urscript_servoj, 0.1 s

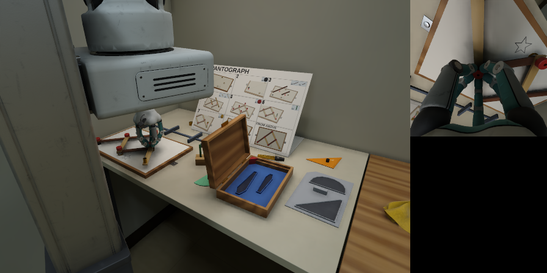R joints -71 59 112 -1 9 -23, 199 405 834, 0 0 -100, -8 100 0, 17, tips 0 -18 146, 16 -5 146, 9 13 146, -9 13 146, -16 -5 146. Torso joints 863. Base. Camera -77 -447 1266, 48 76 -43, 84 -54 -2
servoj([-1.2404, 1.0248, 1.9583, -0.0125, 0.1517, -0.3980])
rq_move(228)
set_thumb([0.000, -0.018, 0.146])
set_index([0.016, -0.005, 0.146])
set_middle([0.009, 0.013, 0.146])
set_ring([-0.009, 0.013, 0.146])
set_little([-0.016, -0.005, 0.146])
set_torso([0.863])
set_base([0.000, 0.000, 0.0000])

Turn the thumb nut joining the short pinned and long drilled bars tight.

servoj([-1.2374, 1.0276, 1.9538, 0.0269, 0.1599, 0.0226])
rq_move(251)
set_thumb([0.000, -0.012, 0.143])
set_index([0.006, -0.002, 0.142])
set_middle([0.004, 0.006, 0.142])
set_ring([-0.005, 0.006, 0.142])
set_little([-0.008, -0.003, 0.142])
set_base([0.000, 0.000, -0.0001])
